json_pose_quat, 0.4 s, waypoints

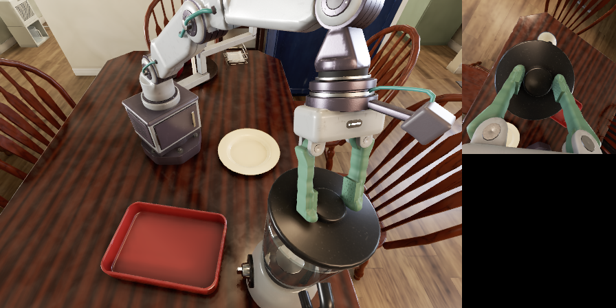R 602 -107 419, 39 -31 -87, -50 -86 8, 49. Camera 611 -297 676, -45 47 -76, 72 70 0
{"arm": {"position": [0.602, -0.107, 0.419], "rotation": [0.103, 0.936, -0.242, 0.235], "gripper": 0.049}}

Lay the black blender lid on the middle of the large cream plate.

{"arm": {"position": [0.521, 0.011, 0.413], "rotation": [0.092, 0.938, -0.231, 0.240], "gripper": 0.039}}
